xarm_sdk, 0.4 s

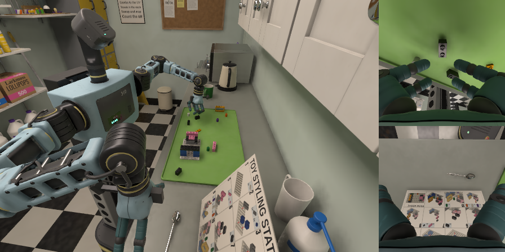R 466 -350 222, 0 0 -100, -25 97 0, 112, tips 19 -95 113, 19 94 113, -19 94 113, -19 -94 113. L 293 449 51, -11 -14 -98, 76 -65 1, 35, tips 19 26 110, 19 -25 110, -19 -25 109, -19 25 110. Base. Camera 646 -520 636, -31 77 -55, 93 37 0
right.set_servo_cartesian([466.3, -350.5, 222.4, -180.0, 0.1, -165.3])
right.set_gripper_position(850)
right.move_thumb(18.6, -94.6, 112.6)
right.move_index(18.6, 94.2, 113.3)
right.move_middle(-18.6, 94.2, 113.3)
right.move_ring(-18.6, -94.2, 113.3)
left.set_servo_cartesian([293.2, 449.0, 50.8, 179.7, 10.2, 49.4])
left.set_gripper_position(266)
left.move_thumb(18.6, 25.7, 110.2)
left.move_index(18.6, -25.5, 109.8)
left.move_middle(-18.6, -25.1, 109.4)
left.move_ring(-18.6, 25.4, 109.9)
base.move(0.0, 0.0, 0.0)

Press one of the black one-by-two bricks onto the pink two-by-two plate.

right.set_servo_cartesian([465.9, -350.4, 222.6, -180.0, 0.2, -165.3])
right.move_index(18.6, 94.5, 113.1)
right.move_middle(-18.6, 94.5, 113.1)
right.move_ring(-18.6, -94.5, 113.1)
left.set_servo_cartesian([293.9, 449.0, 44.4, 179.8, 10.1, 50.7])
left.set_gripper_position(212)
left.move_thumb(18.6, 21.7, 109.2)
left.move_index(18.6, -21.5, 108.8)
left.move_middle(-18.6, -21.1, 109.4)
left.move_ring(-18.6, 21.4, 108.9)
base.move(-0.1, 0.1, 0.0)
